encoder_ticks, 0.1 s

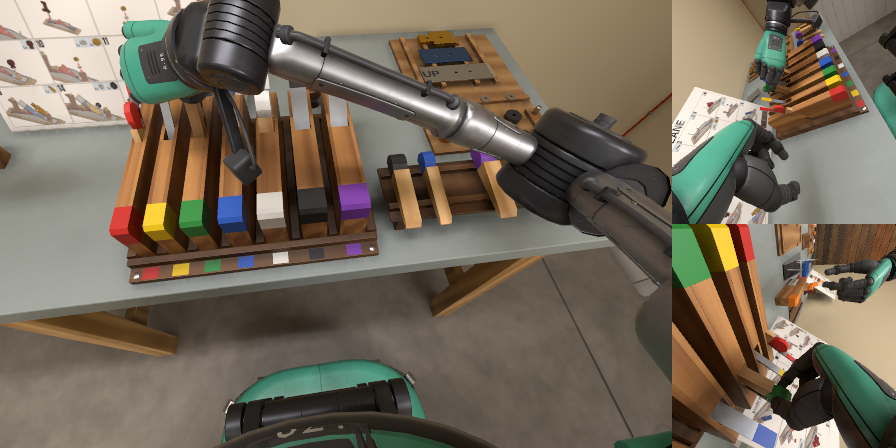R joints 75 17 -67 108 33 -62 -24, 543 132 927, 76 1 -65, -1 100 1, 2, tips 16 34 124, 17 57 125, 7 45 63, -10 43 56, -22 41 51. L joints 60 81 -29 92 117 -90 -58, 469 397 970, 1 0 -100, -33 94 0, 18, tips 15 -24 125, 15 -70 126, 7 -43 74, -10 -40 66, -21 -39 60. Torso joints 172. Base. Camera 167 -11 1195, 48 -9 -88, -14 -99 3
2906,2237,1286,3272,2427,1341,1779,2,16,34,124,17,57,125,7,45,63,-10,43,56,-22,41,51,2733,2967,1720,3091,3377,1019,1386,18,15,-24,125,15,-70,126,7,-43,74,-10,-40,66,-21,-39,60,172,0,0,2048

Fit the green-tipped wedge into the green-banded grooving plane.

2882,2246,1273,3298,2399,1339,1799,0,19,60,113,21,32,112,7,45,62,-10,42,56,-21,41,51,2733,2967,1720,3092,3377,1019,1386,18,15,-23,125,15,-70,126,7,-44,73,-10,-41,66,-21,-39,60,172,0,0,2048
